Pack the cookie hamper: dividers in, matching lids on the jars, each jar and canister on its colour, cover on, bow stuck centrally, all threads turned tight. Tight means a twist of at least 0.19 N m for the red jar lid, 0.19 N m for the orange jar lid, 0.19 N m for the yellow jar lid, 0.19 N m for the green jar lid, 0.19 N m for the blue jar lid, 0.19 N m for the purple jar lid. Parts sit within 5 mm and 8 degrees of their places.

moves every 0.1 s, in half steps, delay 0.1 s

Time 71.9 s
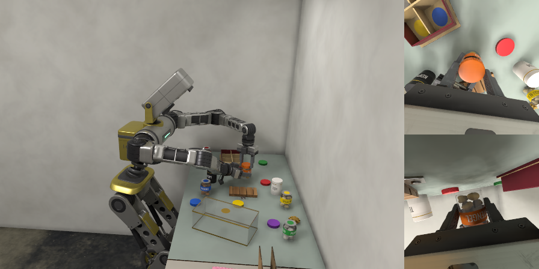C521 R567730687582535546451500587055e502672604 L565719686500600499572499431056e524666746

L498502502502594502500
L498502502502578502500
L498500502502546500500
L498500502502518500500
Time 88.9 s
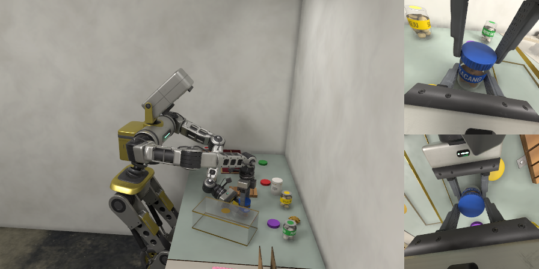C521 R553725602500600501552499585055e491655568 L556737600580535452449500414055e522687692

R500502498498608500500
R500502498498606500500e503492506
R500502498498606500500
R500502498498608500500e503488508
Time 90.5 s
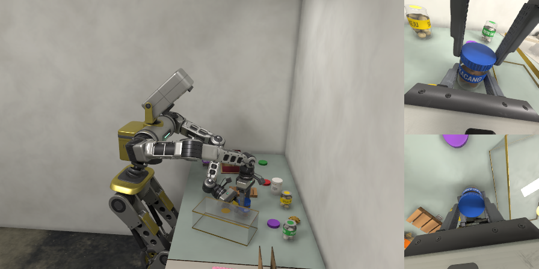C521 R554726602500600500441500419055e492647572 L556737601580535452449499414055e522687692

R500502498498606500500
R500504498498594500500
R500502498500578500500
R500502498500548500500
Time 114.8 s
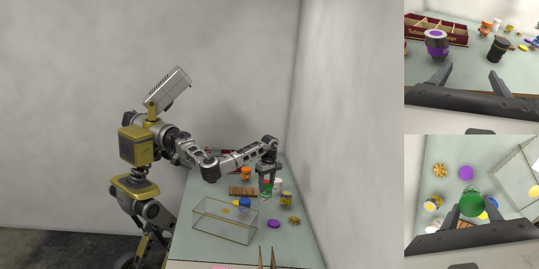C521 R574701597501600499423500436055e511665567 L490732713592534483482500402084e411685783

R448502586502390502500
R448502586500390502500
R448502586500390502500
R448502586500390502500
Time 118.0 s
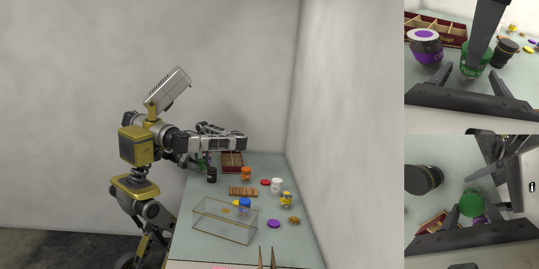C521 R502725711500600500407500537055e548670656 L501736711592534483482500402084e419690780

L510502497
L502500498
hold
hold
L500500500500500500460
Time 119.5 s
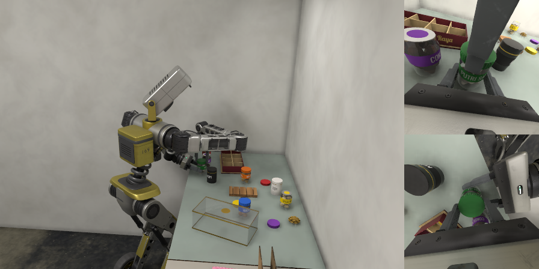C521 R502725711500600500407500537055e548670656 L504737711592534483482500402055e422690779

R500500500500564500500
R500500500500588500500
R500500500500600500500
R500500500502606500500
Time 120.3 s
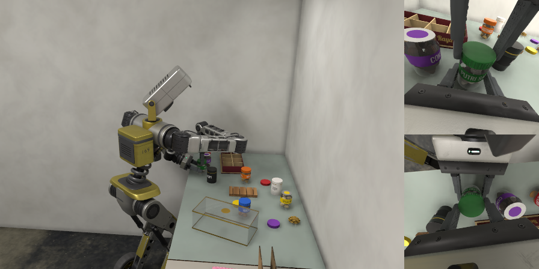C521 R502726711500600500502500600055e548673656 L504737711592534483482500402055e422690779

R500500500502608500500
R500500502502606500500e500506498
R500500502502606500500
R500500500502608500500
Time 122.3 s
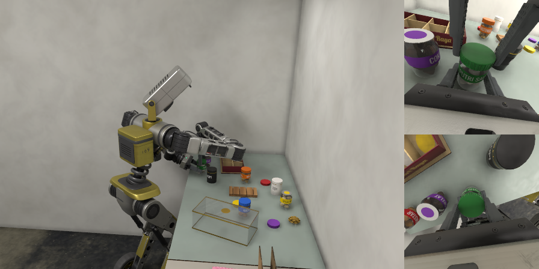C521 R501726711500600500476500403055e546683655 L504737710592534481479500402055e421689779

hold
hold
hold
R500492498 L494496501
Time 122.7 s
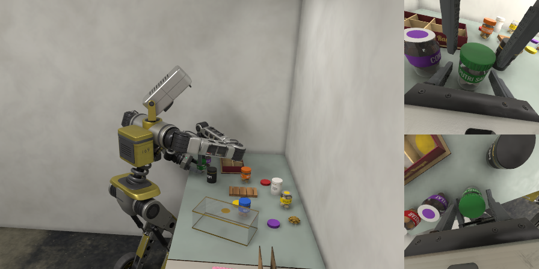C521 R502726711500600500474500403072e546683655 L504737711592534483481500402084e422690779

R504480499 L481492503
R519460495500496500500e514460490 L465488507
R542438486500490500500e522436471 L446482511
R572434476500484500500 L444478510
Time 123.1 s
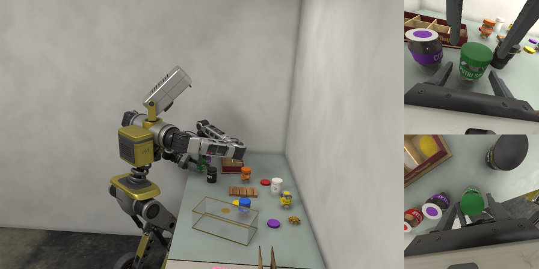C521 R503722711500600500475500403072e547679655 L500735711592534483482500402084e418689780

R600448468500476500500 L456482508
R617468460500472500500 L477492505
R623486459498470500500 L492498503
R623498459498470500500
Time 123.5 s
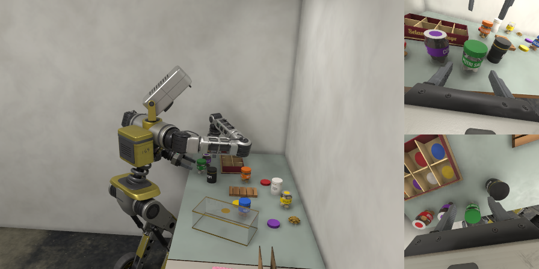C521 R524710704500600501491500400072e552671639 L490732713592534483482500402084e409687783

R623502459500470498500
R625500459500470498500
R625500459498470498500
R623512459498470500500e496488469
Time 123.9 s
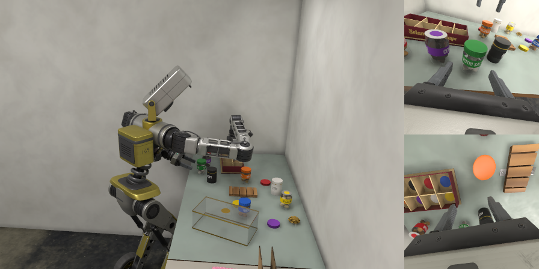C521 R551710695499600501513501401072e551670624 L490732713592534483482500402084e409687783

R623528459500470500500e497494479
R620548462500470498500
R612570465498472498500
R591570472498478498500
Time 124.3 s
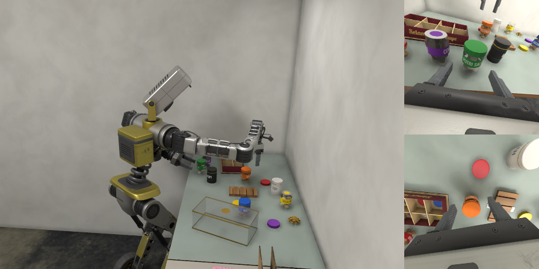C521 R578716686499600500535501406072e551669620 L490732713592534483482500402084e409687783

R561554482500484498500
R534532491500490498500
hold
R502502502
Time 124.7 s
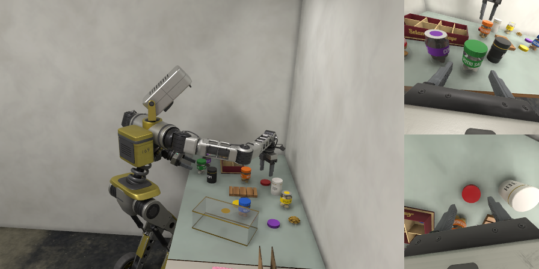C521 R593727682500600500546500411072e551673623 L490732713592534483482500402084e409687783

hold
hold
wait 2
R500500502
hold
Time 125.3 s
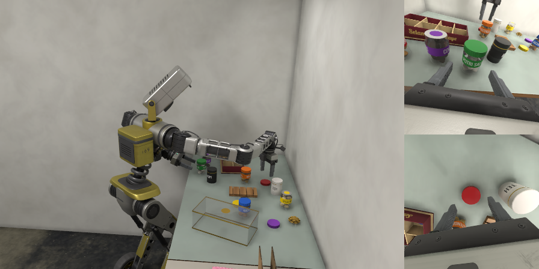C521 R593727682500600500546500411072e551673623 L490732713592534483482500402084e409687783

hold
hold
R498518500
R498540502
R498562502
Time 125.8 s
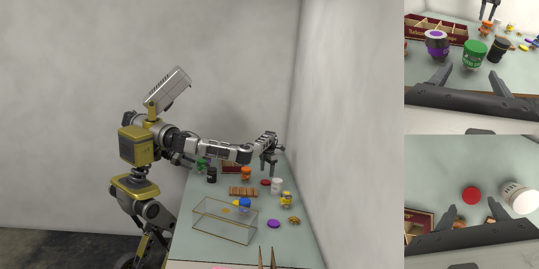C521 R593729682500600500546500411072e551673623 L490732713592534483482500402084e409687783

R498568500
R498552500
R500528502
R500512500
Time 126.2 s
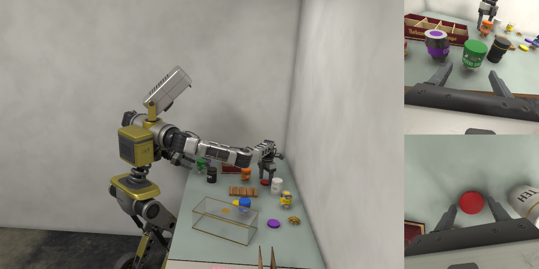C521 R592742682500600500546500411072e550678624 L490732713592534483482500402084e409687783

R500502500500500500460
R500498500500500500460
R500498500500500500460
R500500500500500500490
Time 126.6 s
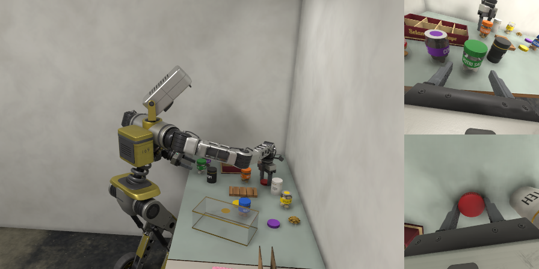C521 R592743682500600500546500411056e550679624 L490732713592534483482500402084e409687783

R500498502500498500490
R494488511500486500490
R486470526500470500500
R473444551500444500500e507476523
R460420571500418500500
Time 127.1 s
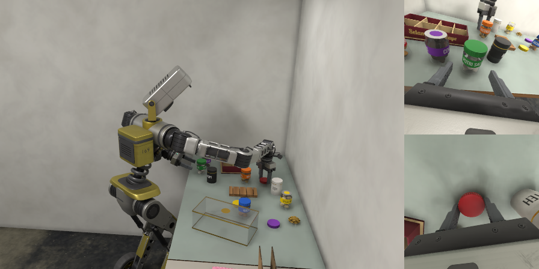C521 R591740685500600500556500417056e550678626 L490732713592534483482500402084e409687783

R450404584498402500500
R445402589498394502500
R441418589500392502500
R437440586500392500500e496472568
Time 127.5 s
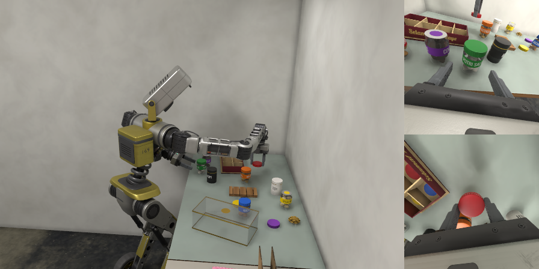C521 R581720702500600500596500473056e552671636 L490732713592534483482500402084e409687783

R434466584500390500500e492476568
R428488581500390500500
R425498576500390500500
R419500571500390500500
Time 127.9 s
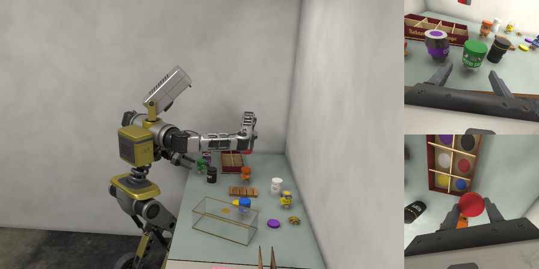C521 R566712721500600500585500553056e550666651 L490732713592534483482500402084e409687783

R414500569500390500500
R408502566500390500500
R404500563500390500500e474490557
R399500560500392500500
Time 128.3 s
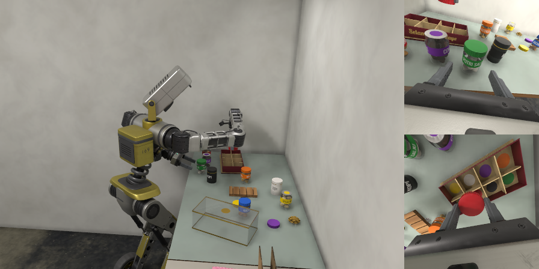C521 R547712736500600500517500599056e545667664 L490732713592534483482500402084e409687783

R395500556500392500500
R393500554500392502500
R398500548500396502500
R407500543500408500500
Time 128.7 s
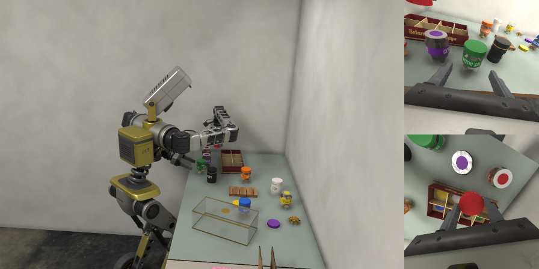C521 R524712748500600500439500579056e537665678 L490732713592534483482500402084e409687783

R431500531500434500500
R457500518500458500500
R481500507502480500500
hold
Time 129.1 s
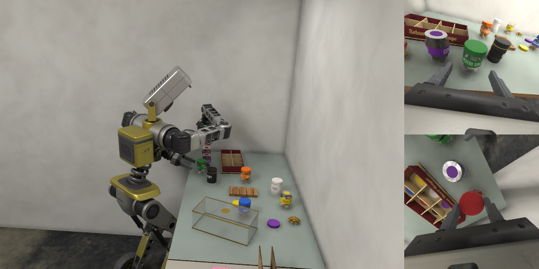C521 R508712755500600499407500538056e529665687 L490732713592534483482500402084e409687783

hold
hold
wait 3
R502500500
hold
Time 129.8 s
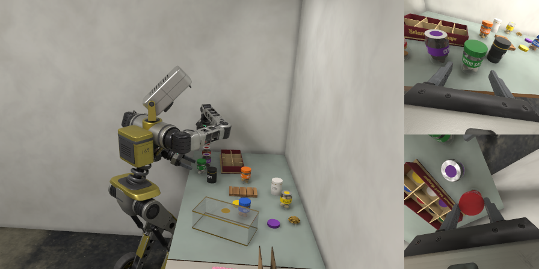C521 R508712755500600500406500535056e529665687 L490732713592534483482500402084e409687783

hold
hold
R503510510498492500500
R505524523498486500500
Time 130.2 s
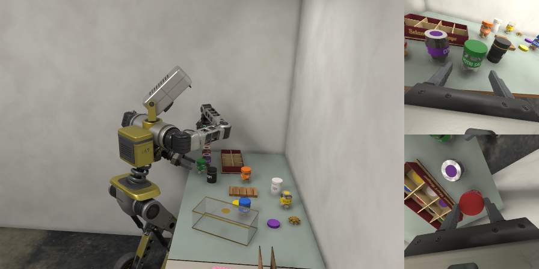C521 R508712756500600500406500535056e529665687 L490732713592534483482500402084e409687783

R506538529500484500500
R508544529502484500500
R503540519500490500500e484512510
R501534506500496500500e493510505
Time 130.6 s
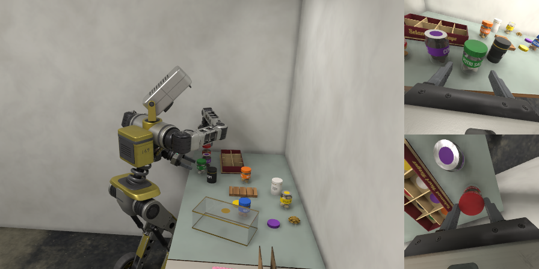C521 R509720762500600500403500524056e525668691 L490732713592534483482500402084e409687783

R500524500e500510500
R500516500500506500500e500506498
R500512500500532500500
R500512498500562500500
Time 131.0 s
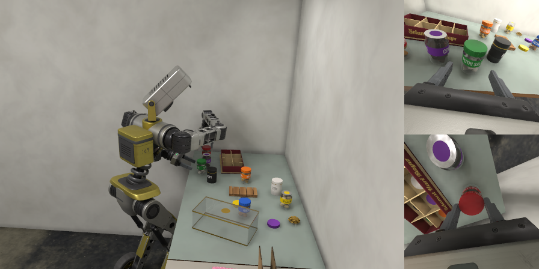C521 R509723762500600500404500527056e524669691 L490732713592534483482500402084e409687783

R500512498500586500500
R500512498500602500500
R500512498500610500500
R500512500500610500500e498506502
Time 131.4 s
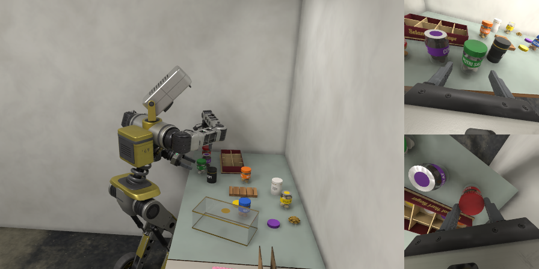C521 R509723762500600500441500581056e524671691 L490732713592534483482500402084e409687783

R500512500500610502500e500504498
R500512500500610502500e501508496
R500512500500610500500e498512500
R500512500500610500500e498512500
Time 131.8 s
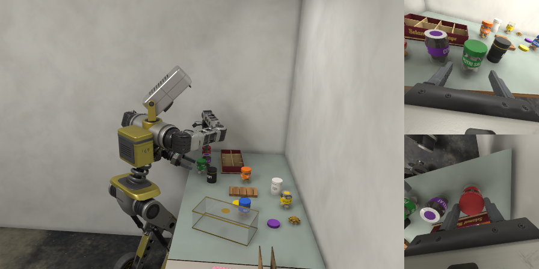C521 R509723762500600500519500598056e524671691 L490732713592534483482500402084e409687783

R500512500500610500500e498514498
R500512500500610500500e498514498
R500512500502610500500e503510496
R500512500502610500500e503510496
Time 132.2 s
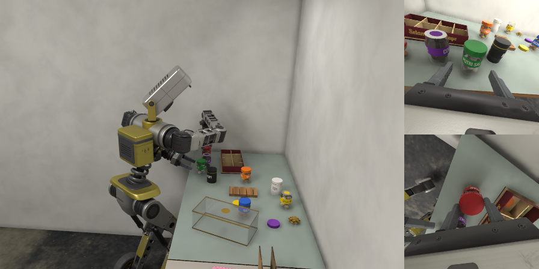C521 R509724762500600500584500554056e523673691 L490732713592534483482500402084e409687783

R500512500500610500500e501510496
R500512500500610500500
R500512500500610500500
R500512500500610500500
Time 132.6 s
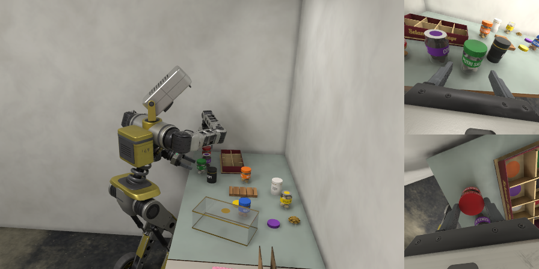C521 R509724762500600500597500475056e523674691 L490732713592534483482500402084e409687783

R500512500500610500500
R500512500500610500500
R500512500500610500500e498510500
R500512500500610500500e498508500
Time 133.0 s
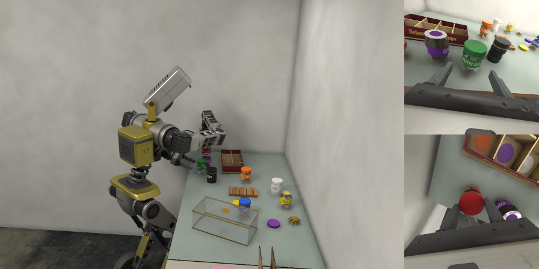C521 R509724762500600500548500413056e522677691 L490732713592534483482500402084e409687783

R500512500500610500500e496512499
R500512500500608500500e496514499
R500512500500596500500
R500512500500580500500
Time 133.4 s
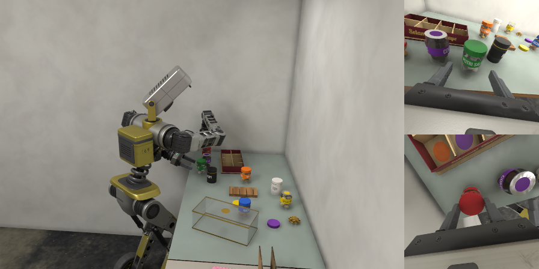C521 R509724762500600500471500404056e522678692 L490732713592534483482500402084e409687783

R500512500500548500500
hold
hold
R500498500500498500500 L502500514498496500500
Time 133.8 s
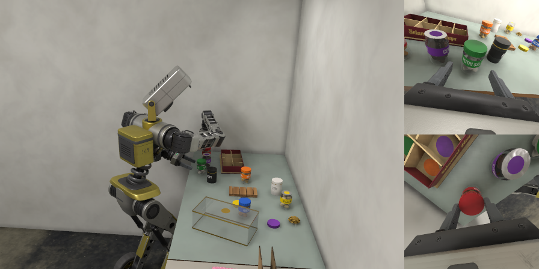C521 R509724762500600500446500416056e521679692 L490732713592534483482500402084e409687783

R500484500500492500500 L505500535498490500500
R500460500500472500500 L507500564500480500500e479486505
R498444498500448500500 L509500590500468500500e475482507
R498454500500420500500 L513500611500460500500
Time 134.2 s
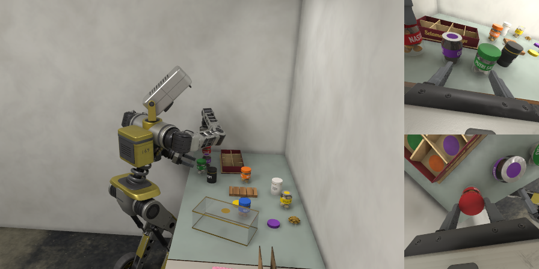C521 R509718762500600500459500409056e521677692 L491732723594534493493500400084e406686784

R498474500500402500500 L513502621500458500500
R496490499500394500500 L510502617500460500500
R498498500500390500500 L508500602500464500500
R498500500498390500500e505484497 L506500572500474500500
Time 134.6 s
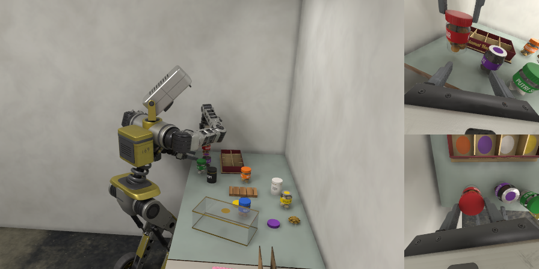C521 R508713762500600500532500405056e522672692 L494732749591534522523499403084e399683785

R498500498498390500500 L504500543500484500500
R498498498500390500500 L501500520
R496500499500390500500 L501500506
R496500499498390500500
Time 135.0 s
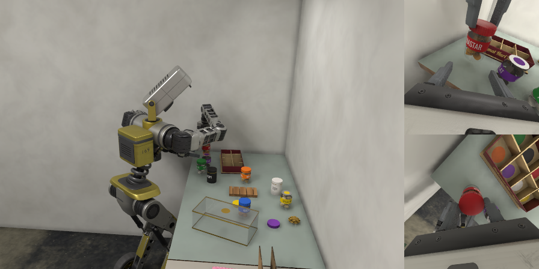C521 R508713761500600500591500460056e523670692 L495732757589534531533499406084e398682785

R496500499498388500500
R498498500500388500500
R498498500500390500500e502492500
R498500500500390500500
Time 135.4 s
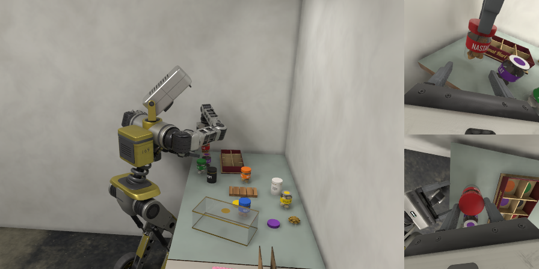C521 R507713761500600500591500541056e523669692 L495732757589534531533499406084e398682785

R498500500500390500500
R496500499500390500500e502492498
R496500499498390500500
R498500500498390500500
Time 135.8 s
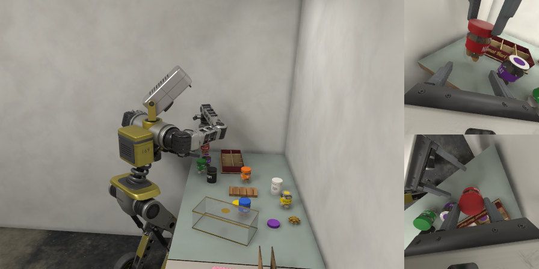C521 R507713761500600500531500595056e524668692 L495732757589534531533499406084e398682785

R498500500500390500500
R498498500500388500500
R496500499500390500500e502492498
R496510499500392500500
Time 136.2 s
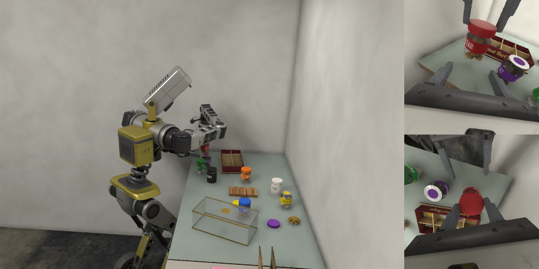C521 R506713761500600500450500587056e524667692 L495732757589534531533499406084e398682785

R498520500500398500500 L502500500
R498536500500420500500 L510502503
R498546498500444500500 L519508507
R500538500500470500500 L531512512e531500498
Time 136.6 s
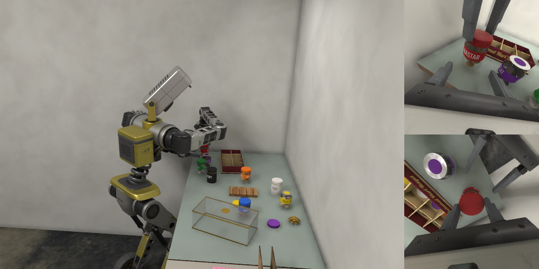C521 R506719761500600500407500537056e524669692 L496732757589534531533499406084e399682785

R500524500500490500500 L538516514
R500510500500498500500 L540516514
L537516511
L529512508
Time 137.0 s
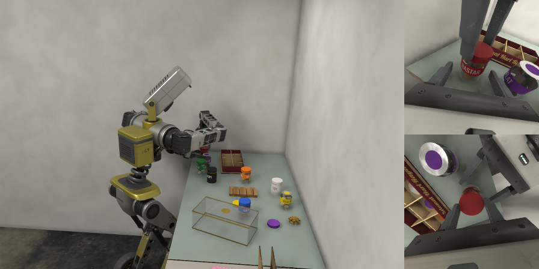C521 R506724761500600500404500528056e524672691 L504736761589534531533500406084e405683784

L519508507
hold
L502500502500500500460
L500500500500500500460
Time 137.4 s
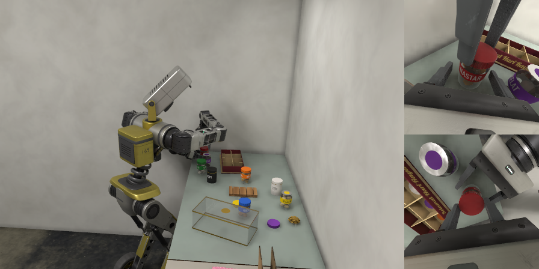C521 R506724761500600500404500528056e524672691 L508737762589534531533500406082e409684784

L500500500500500500460
L500500500500500500490
L500500500500500500490
L500500502500500500490
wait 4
R500500500500530500500
R500500500500564500500e500498500 L500500500
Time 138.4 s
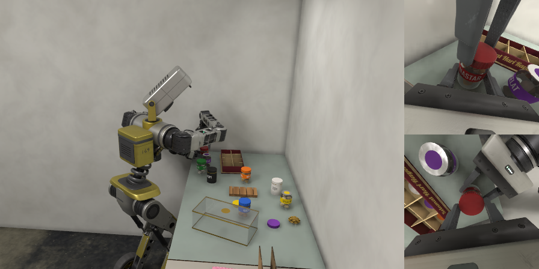C521 R506724761500600500404500528056e524672691 L508737762589534531533500405055e409684784

R500500498500588500500
R500502498500600500500
R500502498500606500500
R500502500498606500500
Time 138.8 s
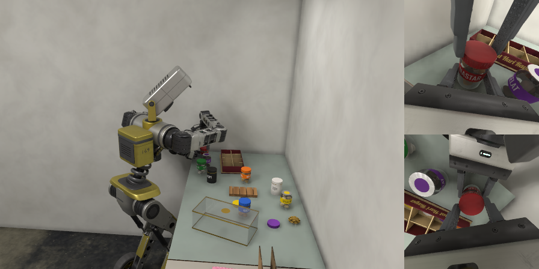C521 R506724761500600500437499578056e524672691 L508737762589534531533499405055e409684784

R500502500498606500500e496502501
R500502498500608500500
R500502498500608500500
R500502498498608500500
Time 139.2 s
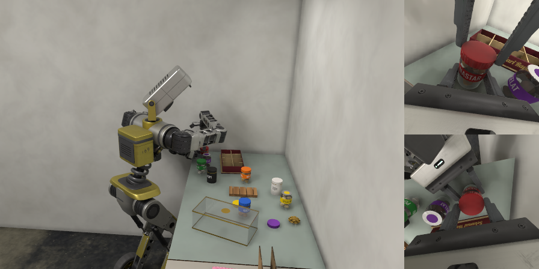C521 R506724761500600501513499599056e524674691 L508737762589534530533499405055e409684784

R500502500498608500500e495502503
R500502500498606500500 L500498502502498500500
R500502500500606500500
R500502500500608500500
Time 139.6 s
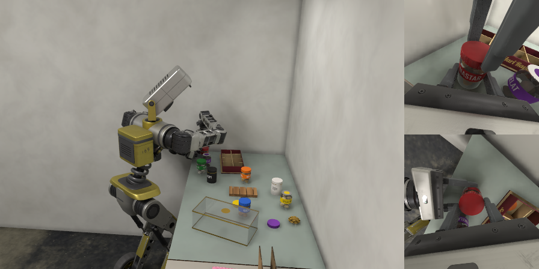C521 R506724761500600500581500559056e523675691 L508737762589535531533499406055e409684784

R500502498500608500500
R500502498500606500500e500504500
R500502500500606500500
R500502500500608500500 L500500500
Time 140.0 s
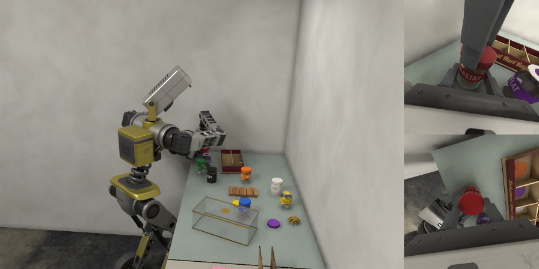C521 R505724761500600500598500483056e523677691 L508737762589534531533500406055e409684784

R500502500500608500500
R500502498500606500500
R500502500498606498500e494506501
R500502500498606500500
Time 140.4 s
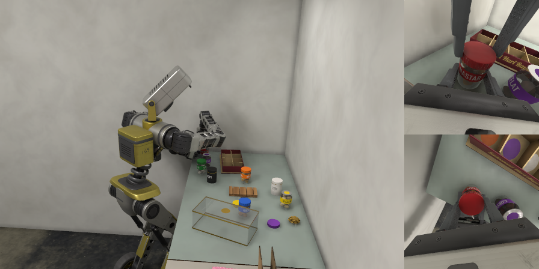C521 R505724761499600500556501417056e522680691 L508737762589534531533500406055e409684784

R502502500498596500500
R502502500500578498500
R500502500500546498500
R500502500500520500500
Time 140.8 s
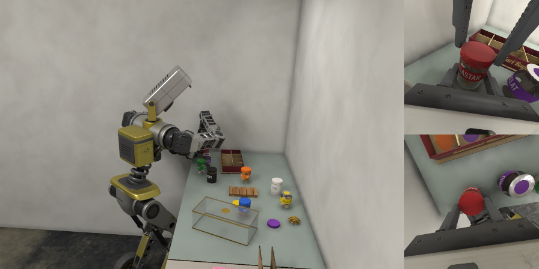C521 R506724761500600500491500400056e521681691 L508737761589534530532500405055e409684784

hold
hold
R500502498500504500517 L497502504498496502529
hold
